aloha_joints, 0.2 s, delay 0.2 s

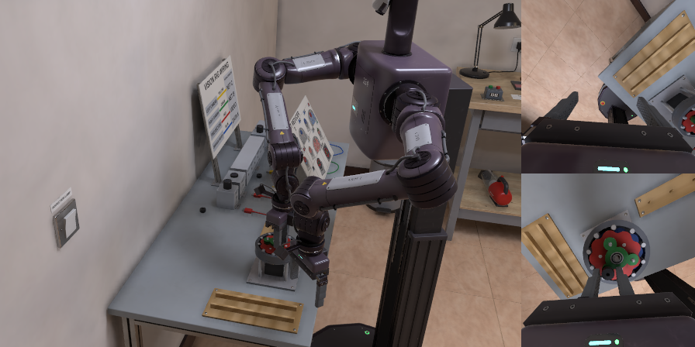R joints 86 -6 -121 90 -59 -4 46, 352 72 139, 0 0 -100, -65 -76 0, 29. L joints 90 76 -122 121 -62 -15 -28, 328 322 170, -1 -1 -100, 36 -93 0, 109. Torso joints 878. Base. Camera 608 1370 1069, -13 -87 -47, -99 13 3
[1.569, 1.328, -2.125, 2.104, -1.080, -0.266, -0.497, 0.99, 1.508, -0.107, -2.111, 1.563, -1.035, -0.065, 0.804, 0.26, 0.878, 0.000, 0.000, 0.000]

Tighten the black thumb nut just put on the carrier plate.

[1.565, 1.324, -2.127, 2.100, -1.074, -0.268, -0.498, 0.99, 1.551, -0.137, -2.166, 1.569, -0.977, -0.022, -0.048, 0.26, 0.880, 0.000, 0.000, 0.000]
